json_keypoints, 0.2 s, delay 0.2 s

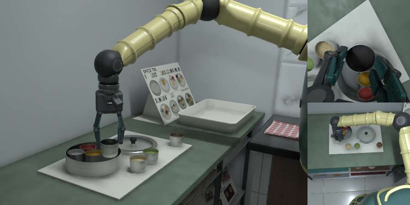R 737 211 138, -1 0 -100, 82 57 -1, 56. Base. Camera 207 1082 498, 39 -89 -23, -91 -41 4
{"arm": {"points": [738.9, 210.8, 257.6, 706.1, 188.9, 138.1, 768.1, 232.4, 137.2]}, "base": [0.0, 0.0, 0.000]}

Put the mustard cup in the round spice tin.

{"arm": {"points": [781.7, 217.8, 256.9, 747.6, 205.6, 137.2, 814.2, 228.0, 136.6]}, "base": [0.2, 0.0, 0.000]}
